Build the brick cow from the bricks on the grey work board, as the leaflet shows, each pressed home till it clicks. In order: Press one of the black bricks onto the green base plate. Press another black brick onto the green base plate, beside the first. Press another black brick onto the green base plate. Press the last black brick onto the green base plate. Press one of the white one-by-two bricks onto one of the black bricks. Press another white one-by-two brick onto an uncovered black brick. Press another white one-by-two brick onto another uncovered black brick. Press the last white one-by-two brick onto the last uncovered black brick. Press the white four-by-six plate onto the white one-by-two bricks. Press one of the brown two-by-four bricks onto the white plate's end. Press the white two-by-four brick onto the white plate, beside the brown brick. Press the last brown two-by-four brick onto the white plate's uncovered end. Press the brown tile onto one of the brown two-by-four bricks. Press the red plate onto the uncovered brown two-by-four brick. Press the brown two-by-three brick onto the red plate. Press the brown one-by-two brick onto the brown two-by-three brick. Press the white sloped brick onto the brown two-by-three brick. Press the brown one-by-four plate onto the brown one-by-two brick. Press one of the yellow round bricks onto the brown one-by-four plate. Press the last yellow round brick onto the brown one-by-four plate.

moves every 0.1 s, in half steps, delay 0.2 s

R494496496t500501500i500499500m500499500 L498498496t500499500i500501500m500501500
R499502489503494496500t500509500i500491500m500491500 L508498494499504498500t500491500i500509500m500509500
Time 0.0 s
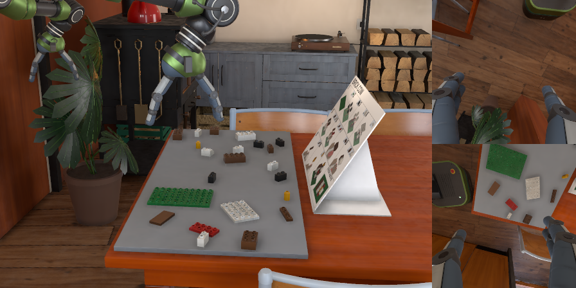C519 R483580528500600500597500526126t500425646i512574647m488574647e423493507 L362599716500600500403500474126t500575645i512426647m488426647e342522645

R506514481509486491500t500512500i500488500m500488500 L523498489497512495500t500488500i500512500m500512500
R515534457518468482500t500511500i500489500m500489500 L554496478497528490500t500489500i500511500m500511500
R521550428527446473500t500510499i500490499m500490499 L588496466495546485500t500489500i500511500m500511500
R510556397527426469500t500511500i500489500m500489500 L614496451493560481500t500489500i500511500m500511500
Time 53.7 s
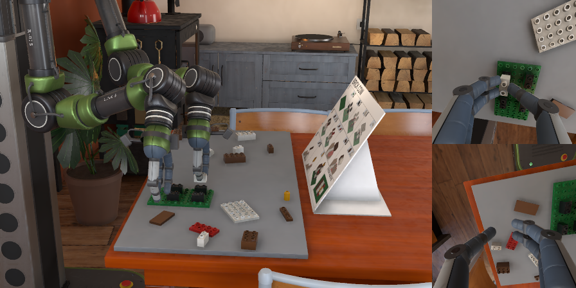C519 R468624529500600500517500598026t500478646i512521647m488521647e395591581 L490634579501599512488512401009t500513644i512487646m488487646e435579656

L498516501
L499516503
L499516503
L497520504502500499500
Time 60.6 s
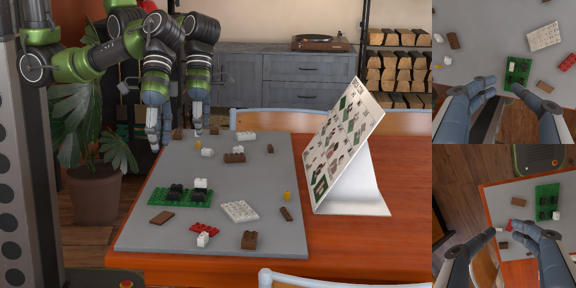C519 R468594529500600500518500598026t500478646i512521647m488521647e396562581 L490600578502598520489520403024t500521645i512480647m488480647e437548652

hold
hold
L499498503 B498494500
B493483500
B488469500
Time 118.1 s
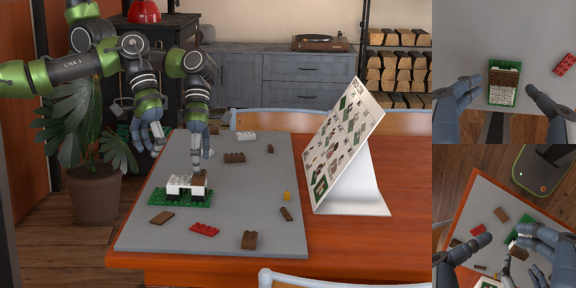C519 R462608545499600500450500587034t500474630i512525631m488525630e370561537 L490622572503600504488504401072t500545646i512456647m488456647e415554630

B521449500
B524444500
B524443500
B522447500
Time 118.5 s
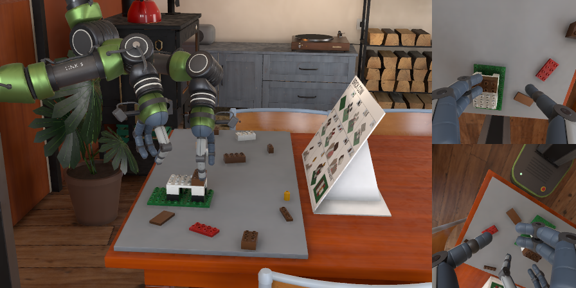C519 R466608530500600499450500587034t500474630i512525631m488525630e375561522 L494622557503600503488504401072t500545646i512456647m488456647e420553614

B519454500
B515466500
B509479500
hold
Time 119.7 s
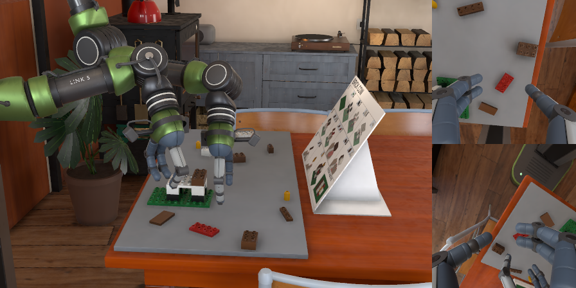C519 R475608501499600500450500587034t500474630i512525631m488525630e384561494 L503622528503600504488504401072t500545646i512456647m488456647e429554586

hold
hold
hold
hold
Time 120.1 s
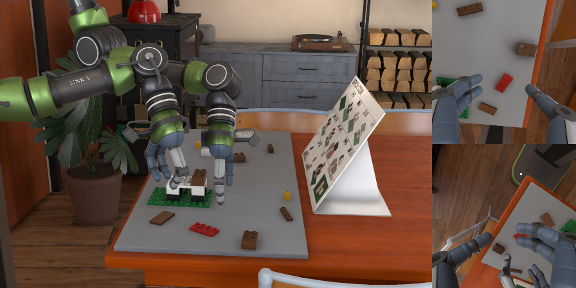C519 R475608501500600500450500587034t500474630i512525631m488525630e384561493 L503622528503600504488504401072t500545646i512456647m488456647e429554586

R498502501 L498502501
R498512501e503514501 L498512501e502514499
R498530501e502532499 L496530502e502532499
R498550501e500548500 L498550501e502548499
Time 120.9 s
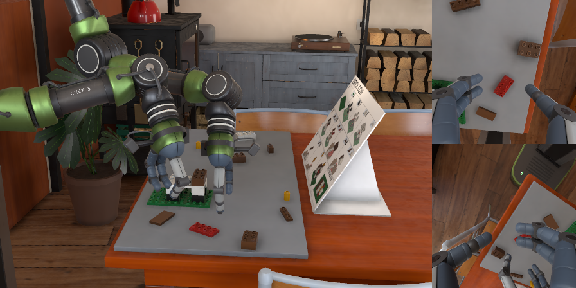C519 R475614501499600500450500587034t500474630i512525631m488525630e384567493 L503629528503600504488504401072t500545646i512456647m488456647e429559586

hold
hold
L498502501
hold
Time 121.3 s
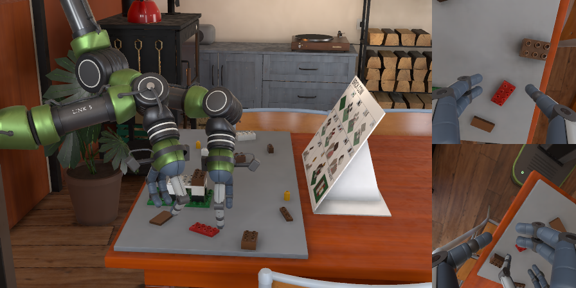C519 R475623501499600500450500587034t500474630i512525631m488525630e384575493 L503637528503600504488504401072t500545646i512456647m488456647e429568586

hold
hold
L501500520500494500500
L504498545500486500500
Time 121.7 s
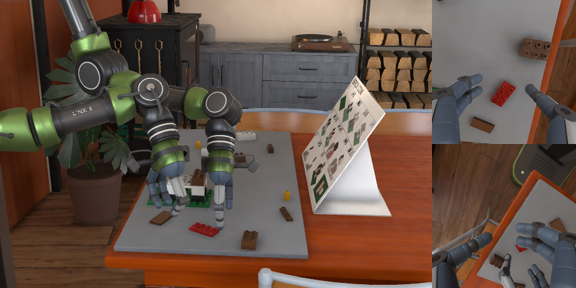C519 R475623501499600500450500587034t500474630i512525631m488525630e384576493 L503637528503600504488504401072t500545646i512456647m488456647e429568586

L512500588500472500500
L516498624500458500500
L520500650500450500500
L521498663498446501500
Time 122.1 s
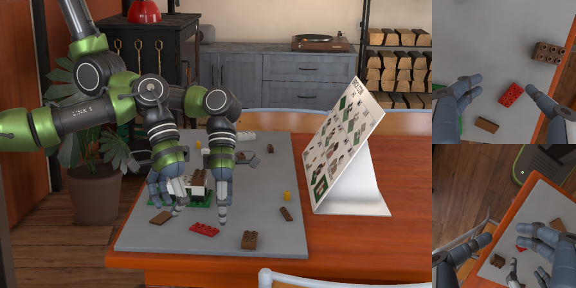C519 R475623501499600500450500587034t500474630i512525631m488525630e384576493 L504637536503600504497504400072t500545646i512456647m488456647e427570589

L521500668500444500500
L522500669500444500500
L522500669500442500500
L522498669500442500500
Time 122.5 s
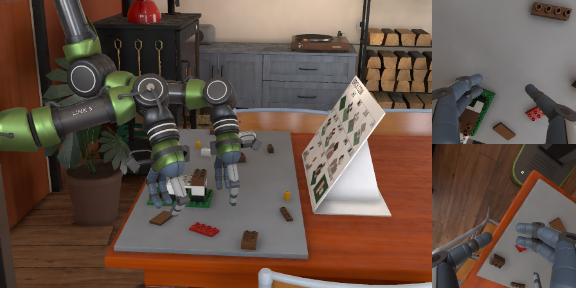C519 R475623501499600500450500587034t500474630i512525631m488525630e384576493 L508637561501600503526503403072t500545646i512456647m488456647e420573598

L522498669500444500500
L522498669503444501500
L522500669503444501500
L522500669502444499500
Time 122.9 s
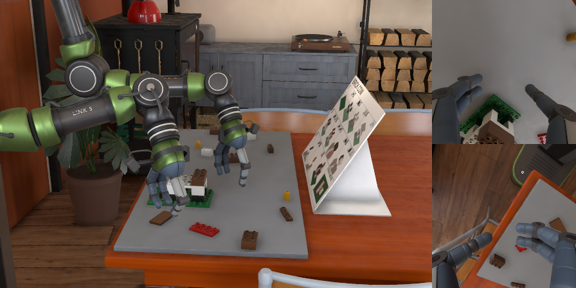C519 R475623501499600500450500587034t500474630i512525631m488525630e384576493 L512637588500600503554502416072t500545646i512456647m488456647e416574603

L522500669500444500500
L522498669500442500500
L525496670500442500500
L522498669502442499500
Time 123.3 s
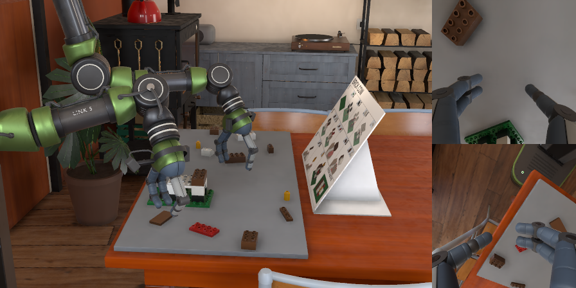C519 R475623501499600500450500587034t500474630i512525631m488525630e384576493 L515637615498600502577503437072t500545646i512456647m488456647e417574608

L523498671502444499500
L522498669502444499500
L522496669502444499500
L522496669502444499500
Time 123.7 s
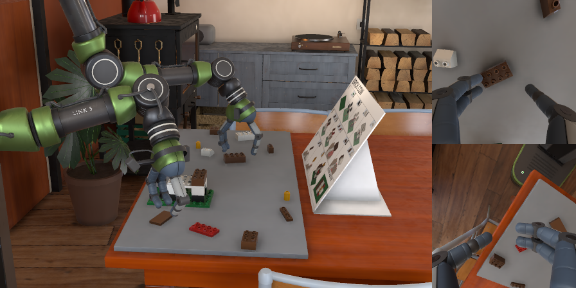C519 R475623501499600500450500587034t500474630i512525631m488525630e384576493 L519637642498600501593502464072t500545646i512456647m488456647e423572614

L522498669502444499500
L524498668502444499500
L522498665502444499500
L521496657502448499500
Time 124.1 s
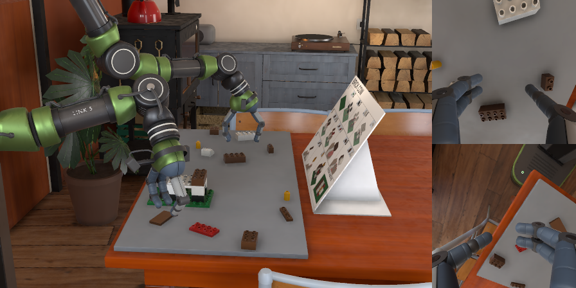C519 R475623501499600500450500587034t500474630i512525631m488525630e384576493 L523637668498600500600502494072t500545646i512456647m488456647e432567624

L516498625502458499500
L511502590502468499500
L507502550
L502500523502490499500
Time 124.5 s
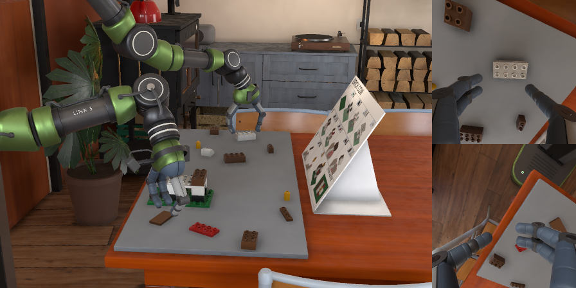C519 R475623502499600500450500587034t500474630i512525631m488525630e384576493 L526638692498600499598503521072t500545646i512456647m488456647e443557638

hold
hold
hold
hold
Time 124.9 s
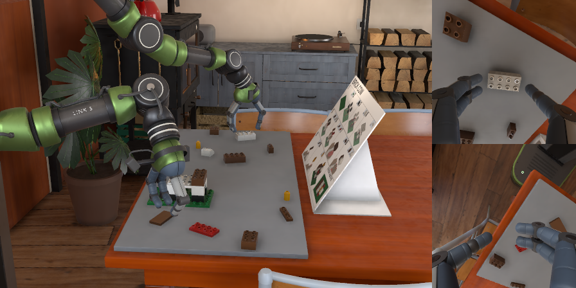C519 R475623501499600500450500587034t500474630i512525631m488525630e384576493 L527638697498600499596502527072t500545646i512456647m488456647e447552642

hold
hold
L497496495
hold
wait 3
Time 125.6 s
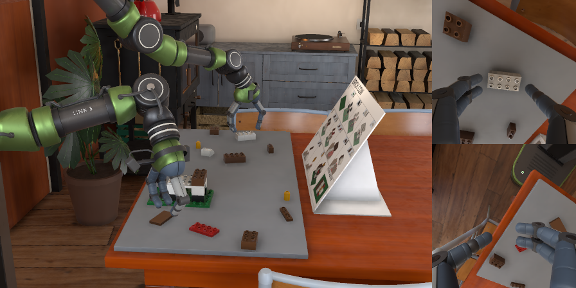C519 R475623502499600500450500587034t500474630i512525631m488525630e384576493 L527638697498600500596502527072t500545646i512456647m488456647e447553642

L498510496499504498500
L498522496499506498500
L498530496
L498530496500504500500
L496524497
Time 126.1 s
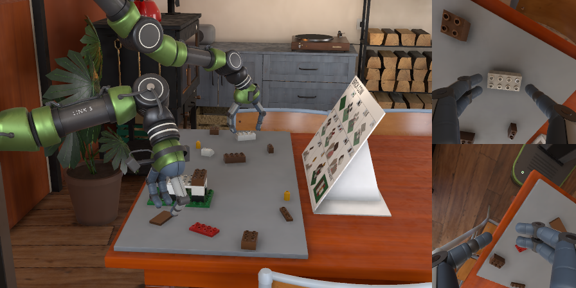C519 R475623502499600500450500587034t500474630i512525631m488525630e384576493 L527640696498600499597502526072t500545646i512456647m488456647e447552643

L496514497
L496506497
hold
hold
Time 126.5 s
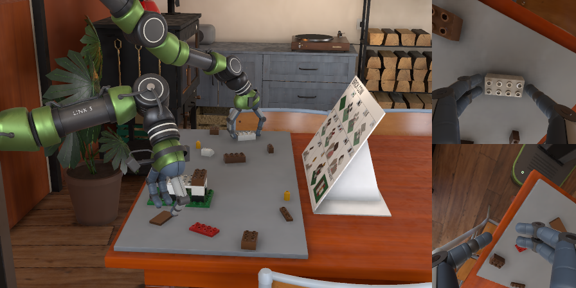C519 R475623502499600500450500587034t500474630i512525631m488525630e384576493 L527644696498600499597502524072t500545646i512456647m488456647e450549645

hold
L499498498t500497496i500504495m500504495
L497500499t500495494i500505494m500505494
Lt500495493i500504493m500505493
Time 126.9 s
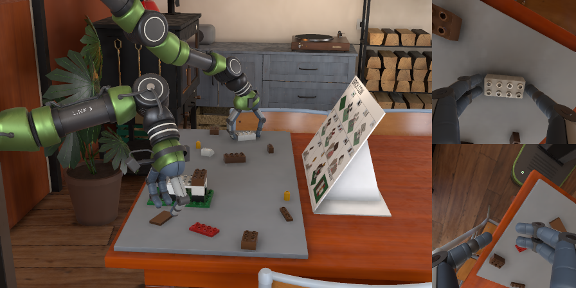C519 R475623502499600500450500587034t500474630i512525631m488525630e384576493 L527645696498600499597502524072t500545646i512456647m488456647e450548645

Lt500496493i500504493m500504493
Lt500498496i500504493m500504493
L498494496t500495500i500503500m500503500
L497480493500504500500t500484498i500509501m500509501
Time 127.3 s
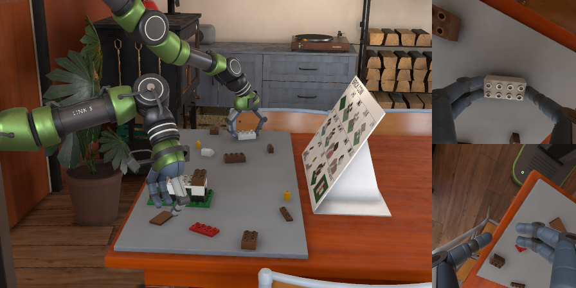C519 R475623502499600500450500587034t500474630i512525631m488525630e384576493 L527645696498600499597502524061t500540638i512462638m488462638e451548646

L493464481500510500500t500473494i500517500m500517500
L479456448500526500500t500472491i500522496m500522496
L463458411500540500500t500473490i500523494m500523494
L449464376500554500500t500474490i500523493m500523493
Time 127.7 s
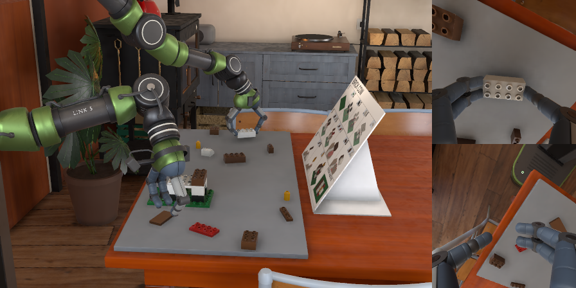C519 R475623502499600500450500587034t500474630i512525631m488525630e384576493 L527642695498600499598502521057t500537638i512462639m488462639e449550644

L443468359500562500500
L440472349500566500500
L439472347500568500500
L438474345498570501500
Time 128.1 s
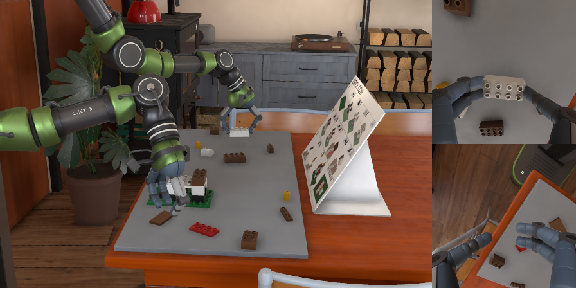C519 R475623501499600500450500587034t500474630i512525631m488525630e384576493 L520637677498600501600502493057t500537638i512463639m488463639e435564631

L439474347498570501500
L439474347498570501500
L439474347498570501500
L438474345498570501500
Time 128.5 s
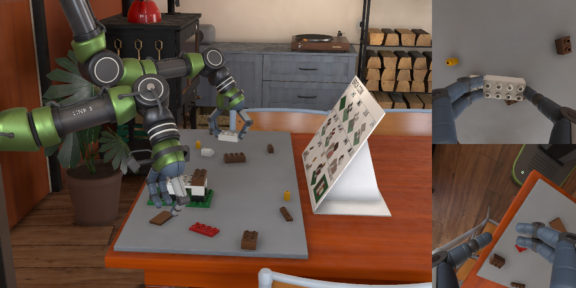C519 R475623502499600500450500587034t500474630i512525631m488525630e384576493 L511633653498600502590502457057t500537638i512463639m488463639e422571618

L438474345498570501500
L438474345496570502500
L439474347498570501500
L439474347498568501500
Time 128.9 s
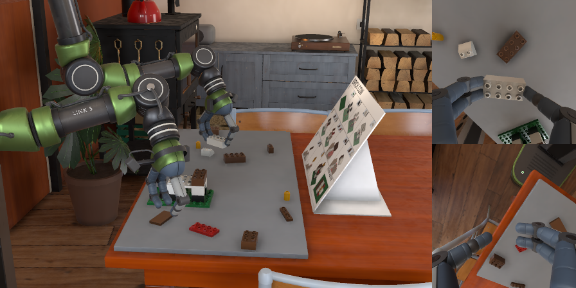C519 R475623501499600500450500587034t500474630i512525631m488525630e384576493 L501629629499600502568502427057t500537638i512463639m488463639e411575610

L441476346498568501500
L441480346498568501500
L441486346496570502500
L440492349496568502500
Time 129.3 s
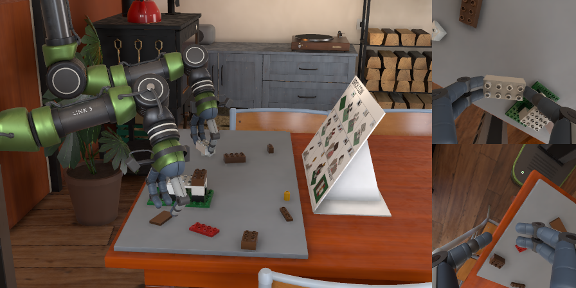C519 R475623501499600500450500587034t500474630i512525631m488525630e384576493 L492625605500600503537503407057t500537638i512463639m488463639e402576605

L443496354496564502500
L452506383498554501500
L466514416498540501500
L480516454498524501500
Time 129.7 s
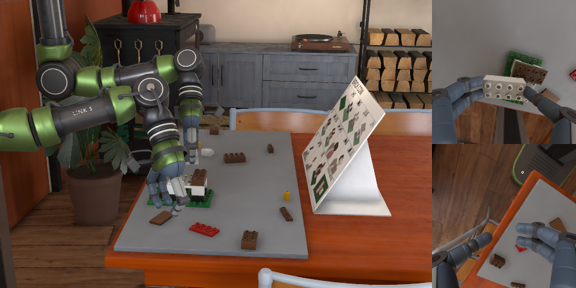C519 R475623501499600500450500587034t500474630i512525631m488525630e384576493 L483623582500600503502503400057t500537638i512463639m488463639e397576604

L491510478
hold
L498500496497502499500
hold
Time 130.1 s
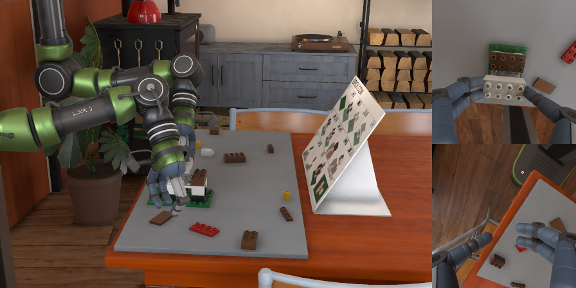C519 R475623501499600500450500587034t500474630i512525631m488525630e384576493 L480625574500600502488502401057t500537638i512463639m488463639e397576604

hold
hold
L502504499502500499500
L505510497
L505520497
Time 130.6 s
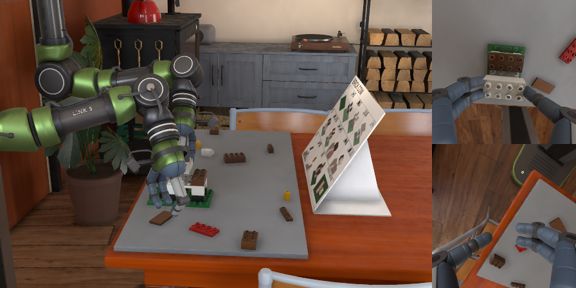C519 R475623501499600500450500587034t500474630i512525631m488525630e384576493 L480625574500600501487501401057t500537638i512463639m488463639e397576604

L504528498502498499500
L500530500
L500528500
L498522501500500500500
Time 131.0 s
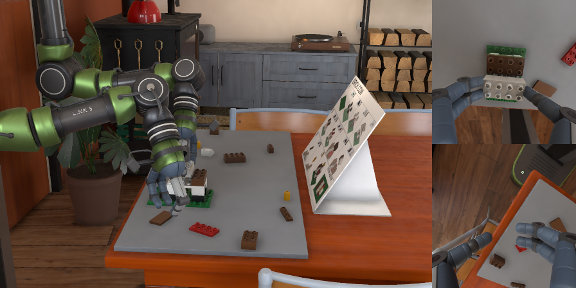C519 R475623501499600500450500587034t500474630i512525631m488525630e384576493 L481628573500600502487502401057t500537638i512463639m488463639e398576604

L498518501
L498520501
L494524501
L492528502
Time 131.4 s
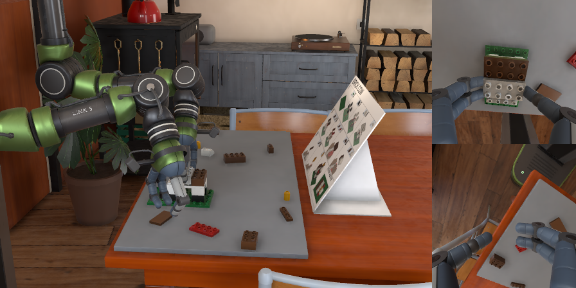C519 R475623501499600500450500587034t500474630i512525631m488525630e384576493 L481632574500600503488503401057t500537638i512463639m488463639e398576604

L492532502
L492528502
Lt500474491i500521495m500521495
hold
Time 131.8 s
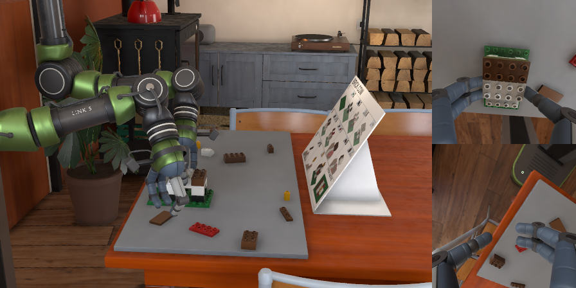C519 R475623501500600500450500587034t500474630i512525631m488525630e384576493 L481634574501600502488503401057t500537637i512463638m488463638e398576604

hold
L496512500501500502500t500487497i500511499m500511499
L497500499500500500500t500501500i500501500m500501500
L499498498t500502503i500499503m500499503
Lt500503505i500498505m500498505
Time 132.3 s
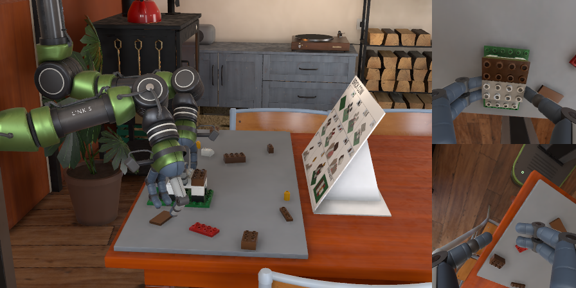C519 R475623501500600500450500587034t500474630i512525631m488525630e384576493 L481634573502600503488503401057t500536636i512462638m488462637e398576604

Lt500503507i500497507m500497507
L497492499t500505508i500496507m500496507
L497478499t500504505i500498504
L500460504500496500500t500503502m500499502
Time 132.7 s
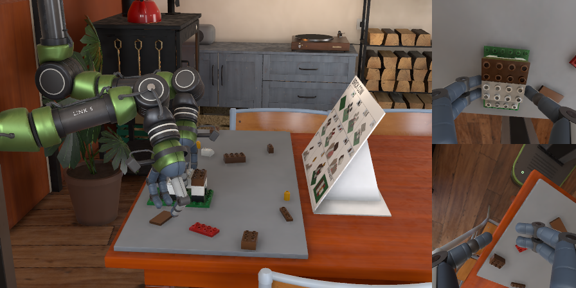C519 R476623501499600500450500587034t500474630i512525631m488525630e384576493 L481634573501600503488503401065t500540641i512458642m488458642e398576604

L510442522500480500500
L522434545500460500500t500501500m500501500
L538450577500436500500
L548476603500418500500
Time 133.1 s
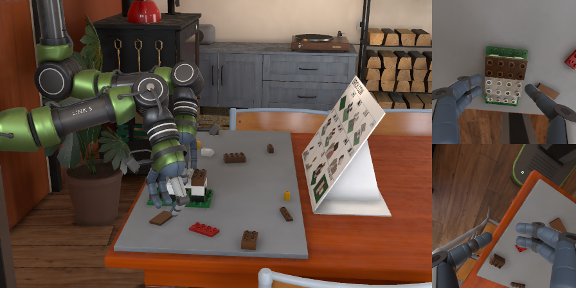C519 R475623501499600500450500587034t500474630i512525631m488525630e384576493 L482629574502600503490503400072t500544645i512456646m488455647e397576604

L557502621500408500500
L561516630500404500500
L562524632500402500500
L562530632502402499500
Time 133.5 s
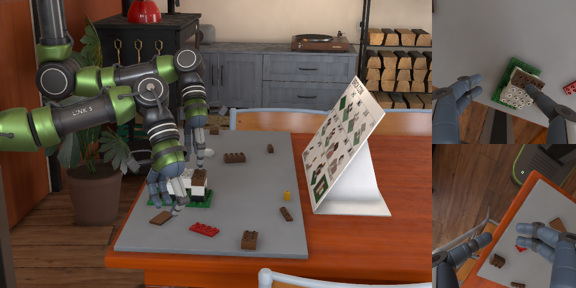C519 R475623501499600500450500587034t500474630i512525631m488525630e384576493 L489623588500600502529502404072t500545645i512456646m488456647e398576604

L563532630502402499500
L563534630502402499500
L563534630502402499500
L563534630501402497500
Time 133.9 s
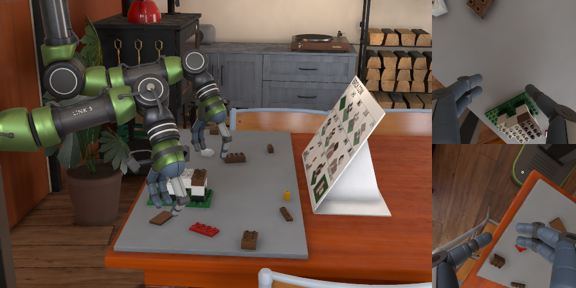C519 R475623501499600500450500587034t500474630i512525631m488525630e384576493 L499628608498600501574502432072t500545645i512456646m488456647e402576605

L560532629503404496500
L556530620503410496500
L545528596504428498500
L533524568502446499500
